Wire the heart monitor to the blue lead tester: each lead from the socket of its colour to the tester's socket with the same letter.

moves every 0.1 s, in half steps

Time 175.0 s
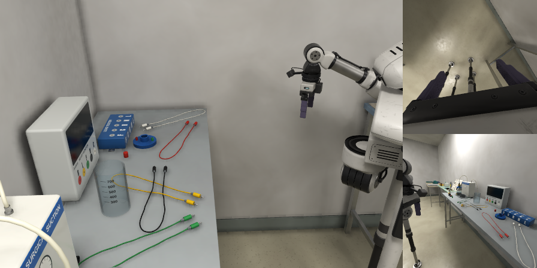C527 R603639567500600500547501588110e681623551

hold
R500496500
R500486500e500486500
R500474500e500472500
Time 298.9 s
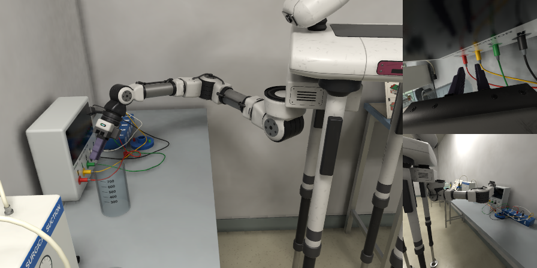C527 R409647492460578453498551586023e506613572

R493520463
R495510482
hold
hold
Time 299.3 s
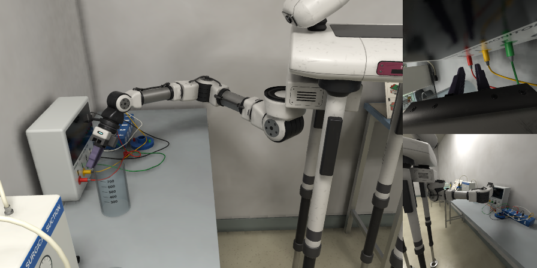C527 R408650487459578452497551586023e503614570

hold
R495510493
R489522486
R486528482
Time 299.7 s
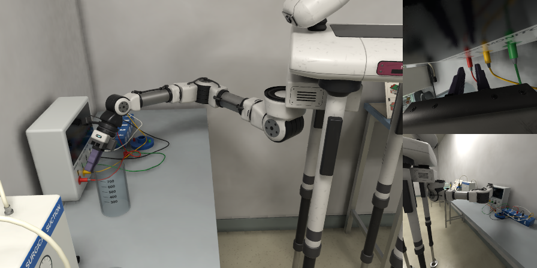C527 R406653485459578452497551586023e502615568

R486526482
R488522488
R490518488
R493514492
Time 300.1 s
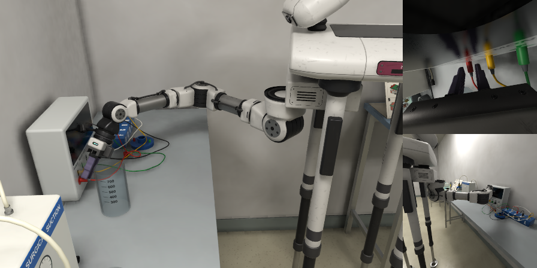C527 R404658482459578452497551586023e499618566

R495510493
hold
hold
R500500500500500500477
hold
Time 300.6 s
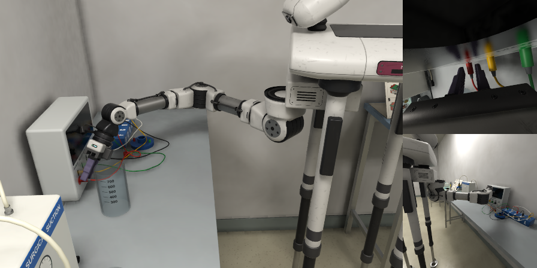C527 R404659481459578452497551586023e499618565

hold
hold
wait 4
R497500501
R495500502
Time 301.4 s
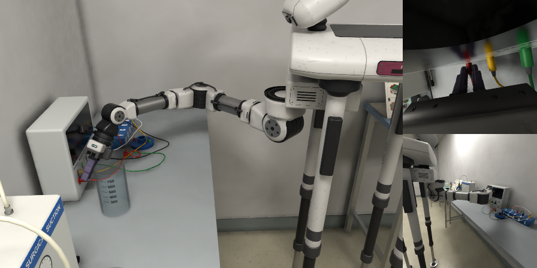C527 R404659481459578452497551586011e498618565

R491500500
R487500500
R482500500499502502500e495492493
R480500499e493494492
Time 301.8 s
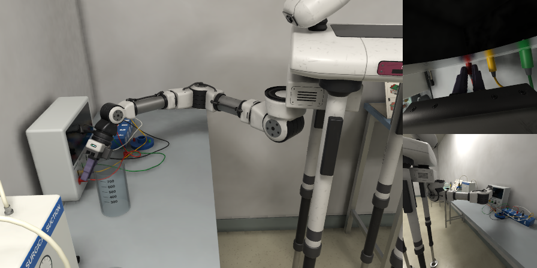C527 R403659481461578452497551586011e498618564

R478500500
R473500500
R498502499499502502500
R502500501500502504500
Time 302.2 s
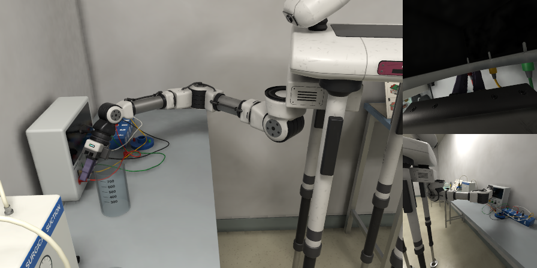C527 R403659481462579452498551586012e497618564

hold
hold
hold
hold
R500498500499502502500
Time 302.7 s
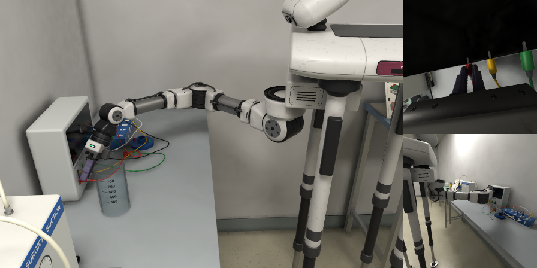C527 R403659481460578452497551586011e498618564

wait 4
R502498501
R502496501
hold
hold
R502496501499500502513
hold
hold
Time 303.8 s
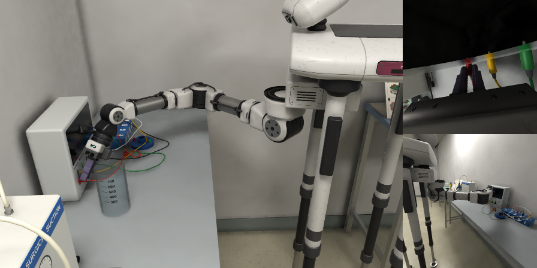C527 R403659481459578452497552586011e498618565

hold
hold
hold
R505494504
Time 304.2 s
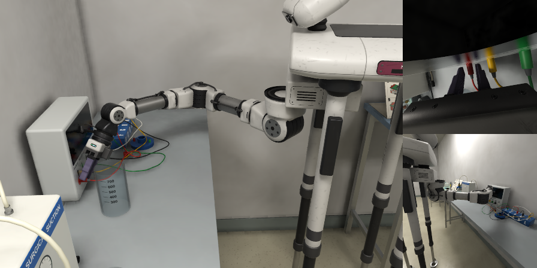C527 R403658481459577452497552586024e498618565

R515478514
R524456525
R528440534e526464524
R530428535500500500516
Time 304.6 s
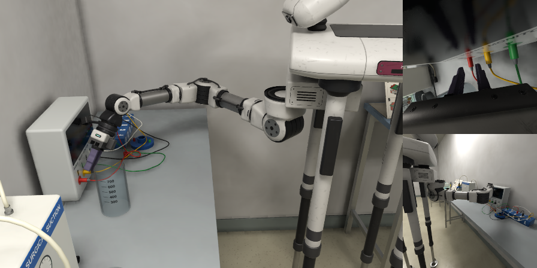C527 R407650486459577452497552586024e503614569

R532418535
R529420532501498498540
R524432527501498498540e523468513
R517448519500500500539e518470509
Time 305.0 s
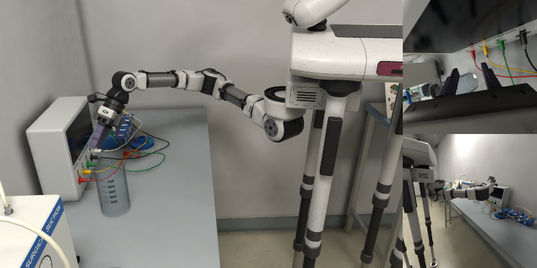C527 R413633493459578452497551586056e509607573

R513460515
R509476509
R503490504
hold
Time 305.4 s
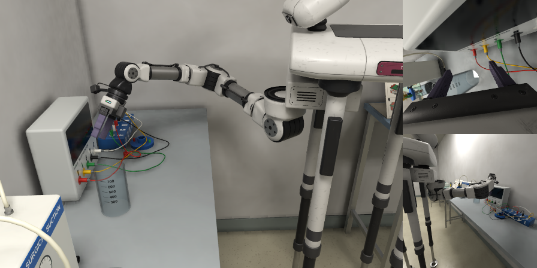C527 R415627495459578452497551586080e511604574

hold
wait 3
R500502500
hold
hold
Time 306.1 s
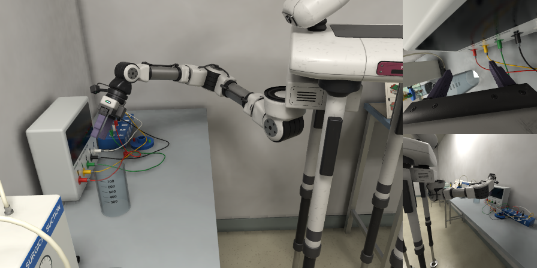C527 R415627495459578452497552586080e511604574

hold
hold
hold
hold
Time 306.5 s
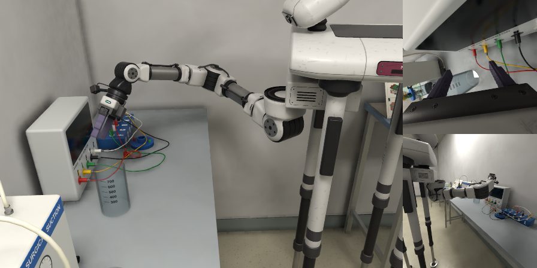C527 R415627495459578452497552586080e511604574

hold
hold
hold
hold
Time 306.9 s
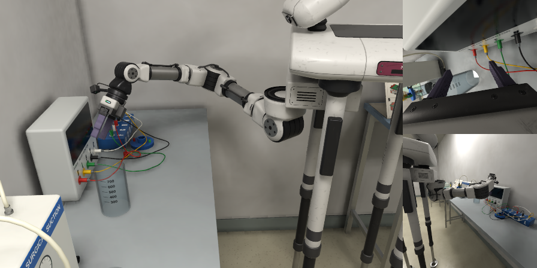C527 R415627495459578452497552586080e511604574

done
